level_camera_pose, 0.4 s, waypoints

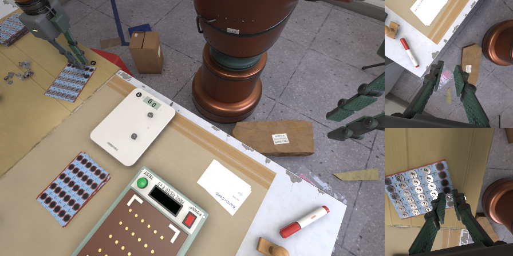R -402 466 473, 0 100 1, 27 -1 96, 17. L 252 281 136, -4 100 3, 21 -2 98, 26. Camera 1247, -2 91 42, 100 2 0
R400616368500600501527499596017 L563570284496600503521498598026

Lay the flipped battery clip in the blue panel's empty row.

R399618368499600500528500596014
